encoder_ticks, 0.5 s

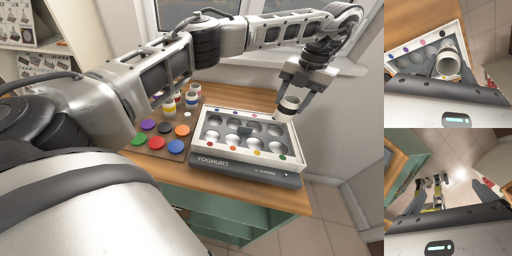R joints 149 70 -120 122 -60 102 -129, 310 -290 285, 0 0 -100, 0 -100 0, 110. L joints 94 16 -87 56 -89 96 37, 572 119 167, -1 0 -100, -5 -100 0, 55. Torso joints 390. Base. Head 46 45. Camera 97 58 445, 49 50 -71, 72 -70 0
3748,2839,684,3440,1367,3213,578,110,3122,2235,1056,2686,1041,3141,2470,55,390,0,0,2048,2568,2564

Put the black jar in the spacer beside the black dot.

3748,2839,684,3439,1368,3213,578,110,3112,2237,1054,2689,1036,3128,2471,43,390,0,0,2048,2568,2564
